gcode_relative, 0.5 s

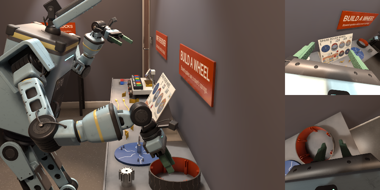R 583 -498 124, 48 -3 -87, -12 -99 -3, 42. L 382 400 444, 80 -43 -42, -48 -88 0, 110. Camera 496 -1443 630, -1 96 -27, 100 1 0

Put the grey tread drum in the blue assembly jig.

T1 G91 G1 X13.1 Y-5.8 Z-19.9 A-0.9 B2.8 C-1.6 S38.9
